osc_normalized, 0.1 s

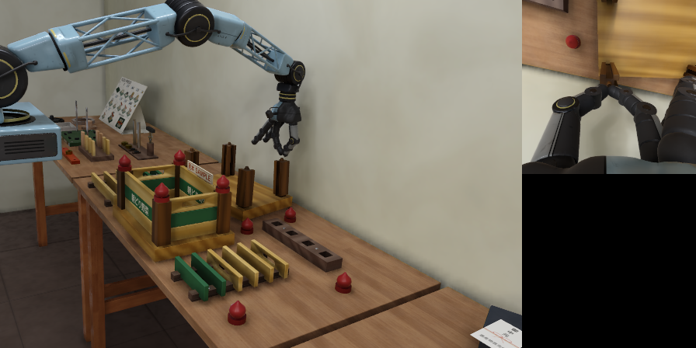R 969 37 219, 0 0 -100, -16 99 0, 0, tips 0 -12 176, 30 118 162, 0 7 178, -30 119 162. Base. Camera -96 -1284 648, 57 77 -30, 82 -57 7

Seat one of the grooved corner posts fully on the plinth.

[0.003, 0.004, -0.016, 0.000, 0.000, 0.000, 1.00, 0.000, 0.000, 0.000, 0.000, -0.007, 0.004, 0.000, 0.000, 0.000, 0.000, -0.007, 0.002, 0.000, 0.000, 0.000]
